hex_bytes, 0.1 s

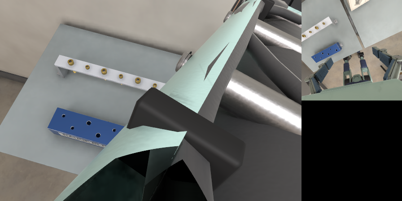R 104 407 118, 0 100 0, 89 0 -45, 138. Base. Camera 703, 6 91 41, 100 -7 0

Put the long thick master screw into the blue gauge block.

7DD6F08677FC8007D3000800800800
